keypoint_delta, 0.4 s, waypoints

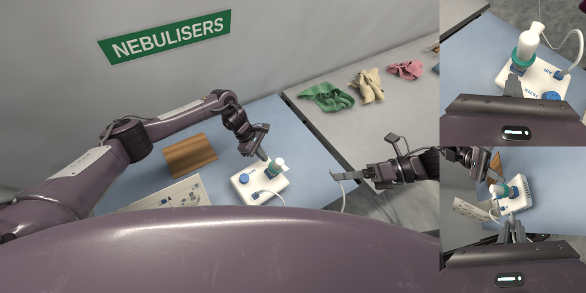R 366 506 170, -75 66 8, 66 71 24, 12. L 171 600 280, 60 72 -36, -52 0 -86, 0. Base. Camera 1526, 0 88 48, 100 0 0

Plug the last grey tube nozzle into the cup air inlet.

R425582511508510476490492473 L499500500497501496502501504 B500500500
